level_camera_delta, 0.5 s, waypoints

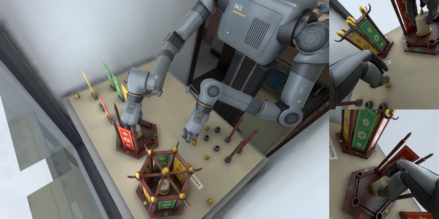R -98 655 392, 3 100 0, -35 1 -94, 32, tips 17 22 123, 26 70 125, 6 71 125, -14 43 56. L 127 661 373, 0 100 1, 46 -1 89, 13, tips 17 -32 123, 25 -62 125, 6 -62 125, -13 -40 66. Base. Camera 748, 3 79 61, 100 -4 0

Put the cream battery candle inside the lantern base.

R498508498502500498485t501515497i499493499m500492498r500500500 L500500500500500500501t500500500i500500500r500500499 B500500500
